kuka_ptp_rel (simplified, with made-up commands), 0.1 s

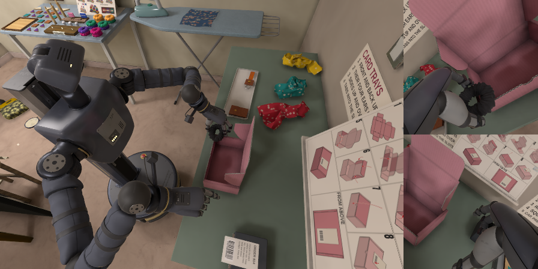R joints 71 48 -38 111 67 -88 39, 558 -196 1005, 13 20 -97, 96 22 17, 71, tips 16 -12 123, 15 106 124, 6 43 74, -10 40 66, -21 39 60. L joints 75 36 -58 114 51 -102 63, 542 131 913, 1 0 -100, -100 -3 -1, 67, tips 15 -8 127, 23 -90 128, 6 -91 126, -10 -43 56, -22 -41 51. Torso joints 533. Base. Camera 643 -344 1605, -19 53 -83, 96 26 -6

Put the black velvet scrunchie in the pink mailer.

L: PTP_REL {A1 -0.66, A2 1.71, A3 0.76, A4 -0.13, A5 -0.41, A6 -0.51, A7 1.56}
L: GRIP(52.9)
